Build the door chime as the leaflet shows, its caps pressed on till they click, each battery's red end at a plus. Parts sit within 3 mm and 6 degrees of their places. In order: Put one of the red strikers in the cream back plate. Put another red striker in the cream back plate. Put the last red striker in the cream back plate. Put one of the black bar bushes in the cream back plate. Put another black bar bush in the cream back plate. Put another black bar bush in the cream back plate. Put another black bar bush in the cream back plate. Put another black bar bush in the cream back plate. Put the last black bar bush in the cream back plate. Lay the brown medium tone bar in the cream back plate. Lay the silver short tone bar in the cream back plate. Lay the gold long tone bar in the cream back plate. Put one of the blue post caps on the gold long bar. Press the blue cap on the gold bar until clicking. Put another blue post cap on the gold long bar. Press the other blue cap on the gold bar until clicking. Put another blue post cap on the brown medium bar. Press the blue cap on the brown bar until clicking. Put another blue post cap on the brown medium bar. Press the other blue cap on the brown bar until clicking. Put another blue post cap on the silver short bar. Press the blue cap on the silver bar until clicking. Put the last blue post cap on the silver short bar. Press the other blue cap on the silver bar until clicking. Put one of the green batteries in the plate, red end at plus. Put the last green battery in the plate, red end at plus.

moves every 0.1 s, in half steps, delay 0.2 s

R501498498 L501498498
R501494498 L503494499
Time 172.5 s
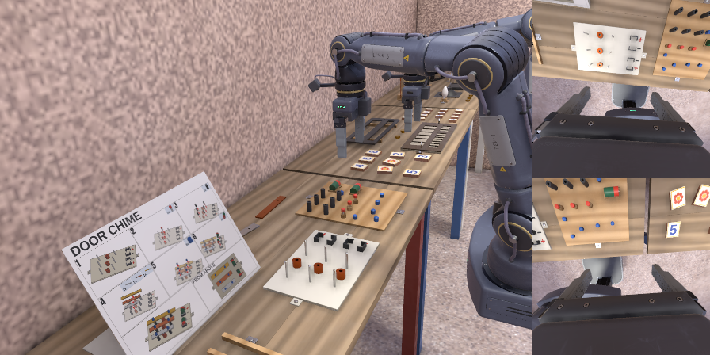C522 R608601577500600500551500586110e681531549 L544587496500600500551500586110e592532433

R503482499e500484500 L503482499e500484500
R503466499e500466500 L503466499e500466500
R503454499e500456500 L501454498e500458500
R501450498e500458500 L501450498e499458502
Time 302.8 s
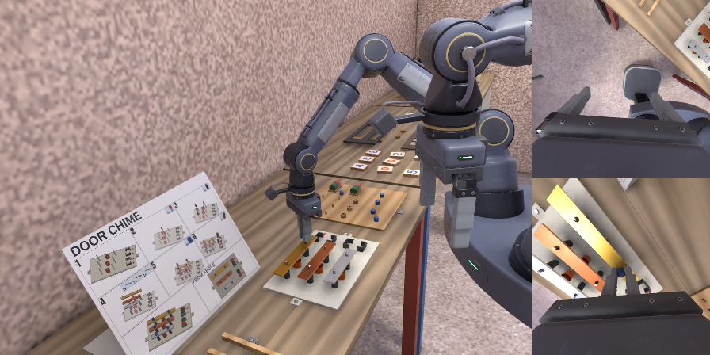C522 R513651501500600500459500591014e564537526 L554577381500600500501500600110e632508375

hold
hold
hold
R502498501500500500510
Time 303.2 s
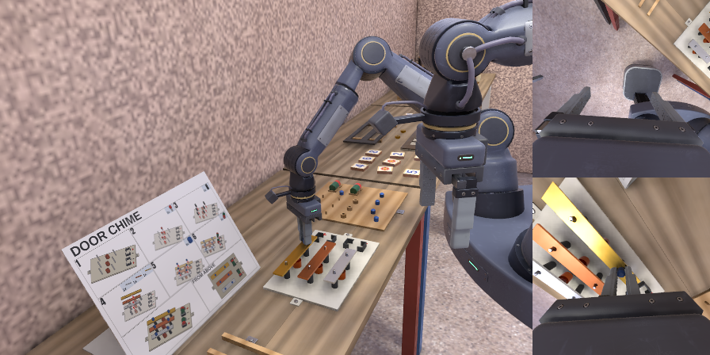C522 R513653501500600500459500591014e563539527 L554577381500600500501500600110e632508375

R502498501500500500507
hold
hold
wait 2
R502492501
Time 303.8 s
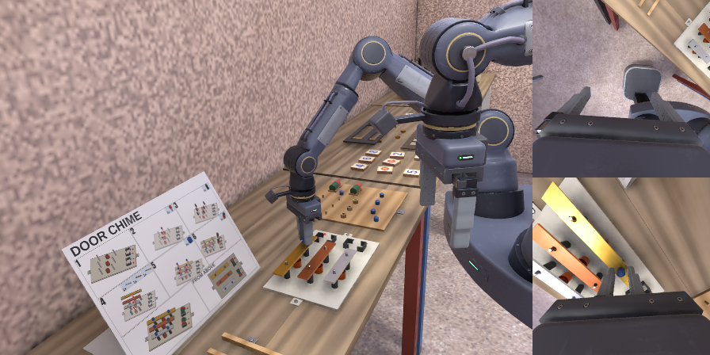C522 R513653501500600500459500591021e563539527 L554577381500600500501500600110e632508375

R502482501
R501478498
R501484498
R500490500
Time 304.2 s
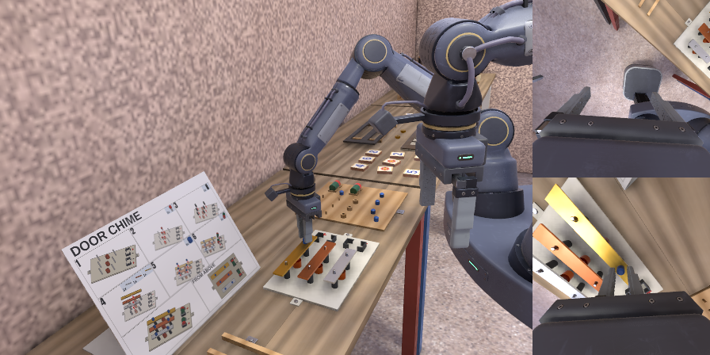C522 R513651501500600500459500591021e564538527 L554577381500600500501500600110e632508375

hold
R502498501
R502500501500500500479
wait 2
R502498501
hold
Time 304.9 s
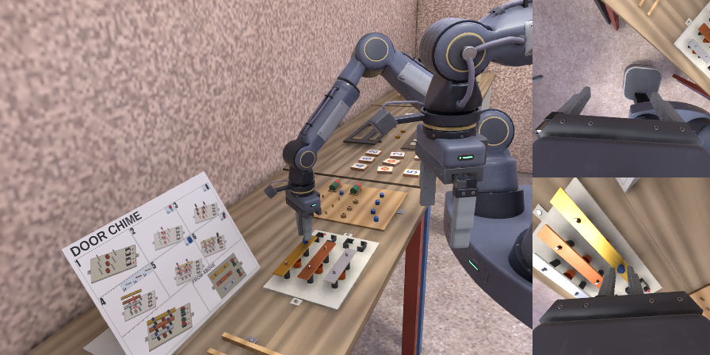C522 R513649501500600500459500591021e564537527 L554577381500600500501500600110e632508375

hold
hold
R502504501
R502510501
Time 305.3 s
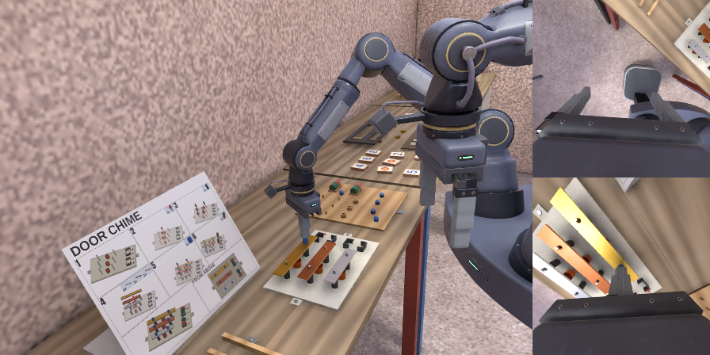C522 R513649501500600500459500591000e564537527 L554577381500600500501500600110e632508375

R502514501
R502516501
R502522501
R502524501
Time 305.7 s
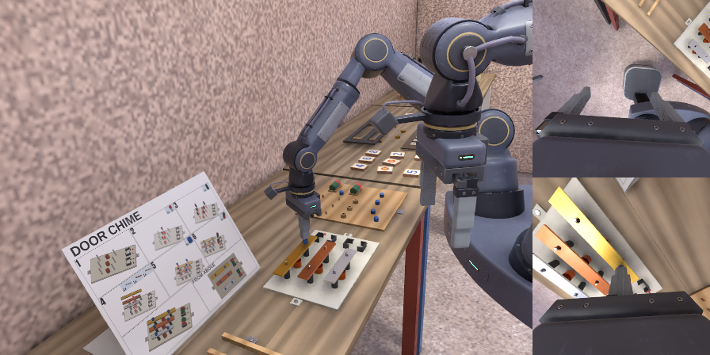C522 R513650501500600500459500591000e564538527 L554577381500600500501500600110e632508375

R504526501
hold
hold
R504504501
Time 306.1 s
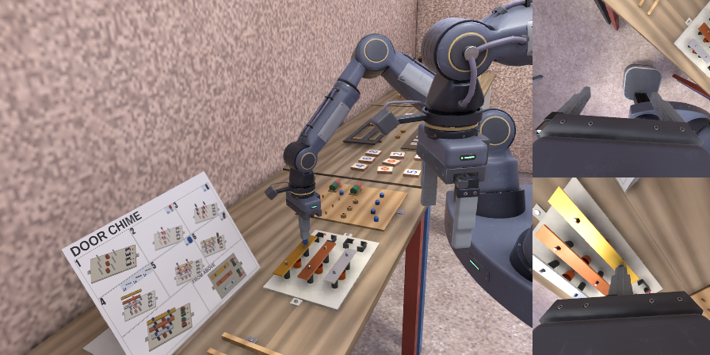C522 R513650501500600500459500591000e563538527 L554577381500600500501500600110e631508375

R507486505500500500529
R528468517
R553460534
R577472551
R588486562
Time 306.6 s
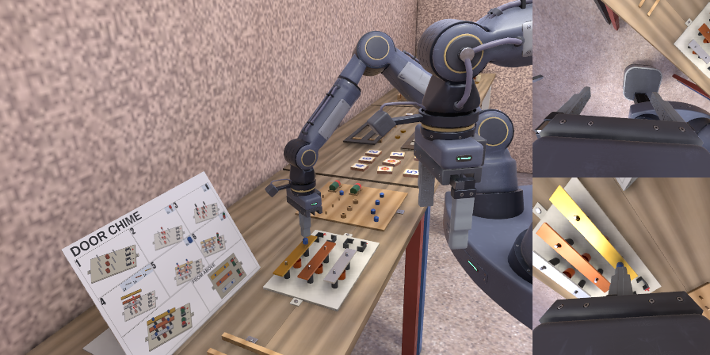C522 R517646504500600500459500591000e570532530 L554577381500600500501500600110e632509375

R594494567
R593498564
R593498564
R591500563
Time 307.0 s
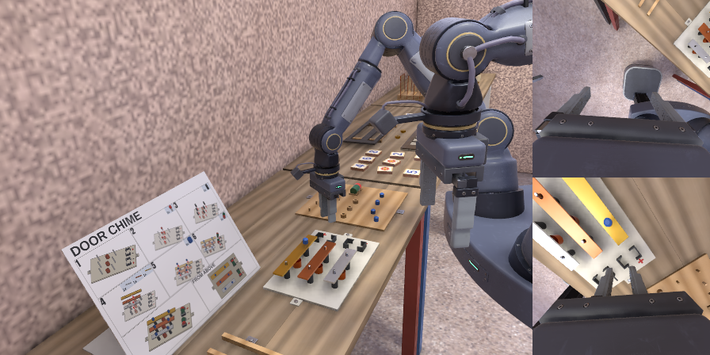C522 R533643515499600500459500591029e580525536 L554577381500600500501500600110e632508375

R591502563
R593504564
R590514561
R582528555
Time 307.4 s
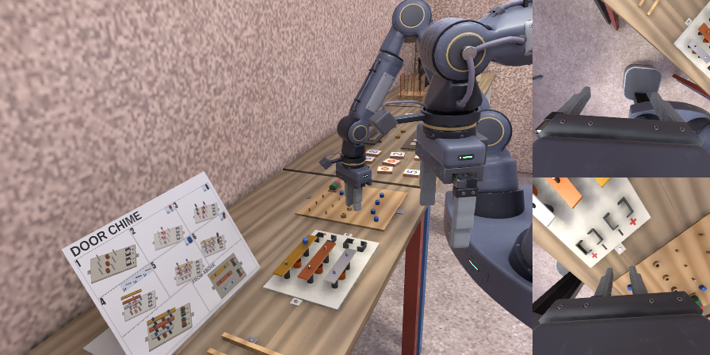C522 R556644531499600500459500591029e598518543 L554577381500600500501500600110e632508375

R556538539
R528538517
R512526507
R504508501
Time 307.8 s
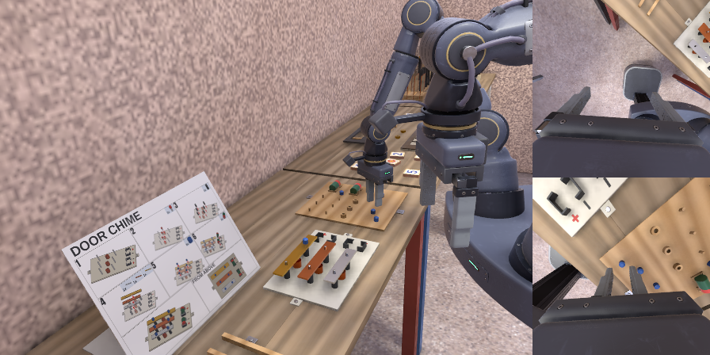C522 R571650541499600500459500591029e599520547 L554577381500600500501500600110e631508375

hold
hold
R501508498
R499520497
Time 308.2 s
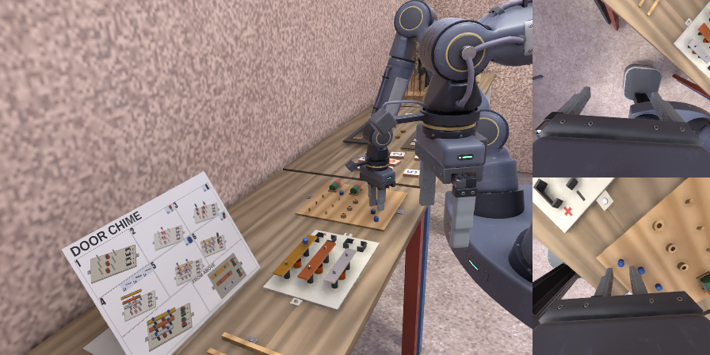C522 R571653542500600500459500591029e598520547 L554577381500600500501500600110e631508375

R498532499
R500540500
R503536499
R504526500
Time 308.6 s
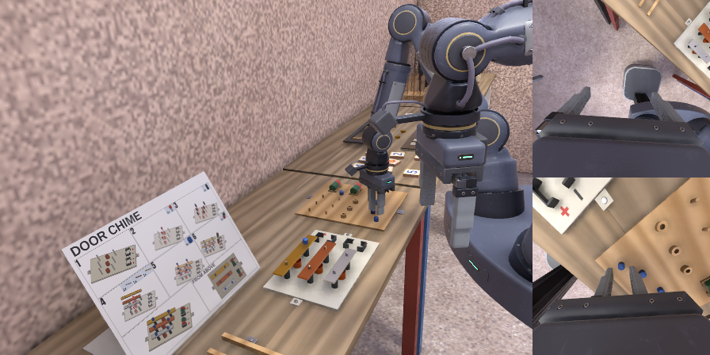C522 R571657542500600500459500591029e592523547 L554577381500600500501500600110e631508375

hold
R502502501
hold
R500498500500500500471
